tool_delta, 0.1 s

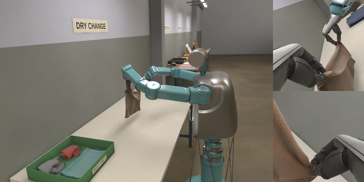R -7 486 1828, -20 98 8, -91 -21 35, 0, tips 14 36 125, 22 51 126, 6 51 126. L -80 412 1633, -3 97 24, 12 24 -96, 2, tips 13 -37 125, 22 -52 126, 4 -56 125. Base. Camera 1539, -1 26 96, 100 5 0

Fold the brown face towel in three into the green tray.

R500500500t504530486i497480490m499490495 L500500500500500500498t506469486i497523489m500508496 B500500500
